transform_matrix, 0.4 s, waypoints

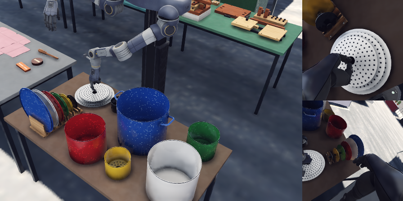R 403 -404 521, -12 -8 -99, 81 57 -14, 96, tips 15 -12 123, 21 106 124, 4 106 125, -13 107 122, -28 104 102. L 274 -205 95, -50 7 -86, -86 -5 50, 22, tips 23 -76 100, 22 -111 122, 4 -113 124, -10 -38 59, -21 -37 54. Base. Camera 1435 1059 1345, -63 -44 -64, -60 80 5
right matrix: -0.572 0.812 -0.117 0.403 0.820 0.566 -0.082 -0.404 0.000 -0.143 -0.990 0.521; gripper: 0.096; thumb: 0.015 -0.012 0.123; index: 0.021 0.106 0.124; middle: 0.004 0.106 0.125; ring: -0.013 0.107 0.122; little: -0.028 0.104 0.102
left matrix: 0.012 -0.865 -0.502 0.274 -0.996 -0.054 0.069 -0.205 -0.087 0.499 -0.862 0.095; gripper: 0.022; thumb: 0.023 -0.076 0.100; index: 0.022 -0.111 0.122; middle: 0.004 -0.113 0.124; ring: -0.010 -0.038 0.059; little: -0.021 -0.037 0.054
base: 0.000 0.000 0.000

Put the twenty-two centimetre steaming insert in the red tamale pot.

right matrix: -0.572 0.812 -0.116 0.403 0.820 0.566 -0.082 -0.404 -0.001 -0.143 -0.990 0.521
left matrix: 0.004 -0.869 -0.495 0.275 -0.996 -0.046 0.074 -0.202 -0.087 0.492 -0.866 0.069; little: -0.020 -0.038 0.054
